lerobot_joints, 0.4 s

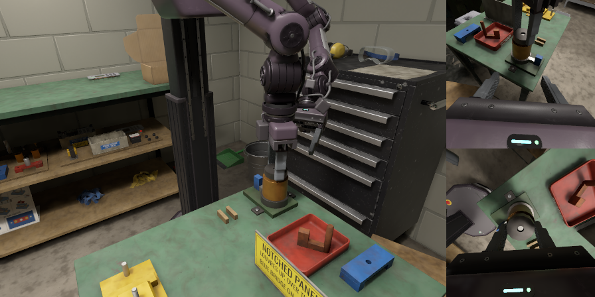R joints 81 19 -118 78 -58 -3 -89, 485 -100 881, 0 -1 -100, 87 -50 0, 50. L joints 15 43 -58 94 -21 0 -152, 430 24 876, 35 -76 -55, -91 -41 0, 78. Torso joints 873. Base. Camera 860 -488 1197, -75 49 -44, 57 82 -4
{"right_j1.pos": 80.7, "right_j2.pos": 18.8, "right_j3.pos": -117.9, "right_j4.pos": 78.2, "right_j5.pos": -58.3, "right_j6.pos": -2.9, "right_j7.pos": -89.3, "right_grip.pos": 45, "left_j1.pos": 14.5, "left_j2.pos": 42.9, "left_j3.pos": -57.6, "left_j4.pos": 94.3, "left_j5.pos": -20.9, "left_j6.pos": -0.4, "left_j7.pos": -152.2, "left_grip.pos": 71, "t1.pos": 873.4, "forward.pos": 0.0, "left.pos": 0.0, "turn_left.pos": 0.0}

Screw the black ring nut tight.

{"right_j1.pos": 73.9, "right_j2.pos": 21.4, "right_j3.pos": -106.6, "right_j4.pos": 76.0, "right_j5.pos": -64.9, "right_j6.pos": -9.2, "right_j7.pos": -46.7, "right_grip.pos": 36, "left_j1.pos": 14.5, "left_j2.pos": 42.9, "left_j3.pos": -57.6, "left_j4.pos": 94.4, "left_j5.pos": -20.9, "left_j6.pos": -0.4, "left_j7.pos": -152.2, "left_grip.pos": 71, "t1.pos": 873.5, "forward.pos": 0.2, "left.pos": 0.0, "turn_left.pos": 0.0}
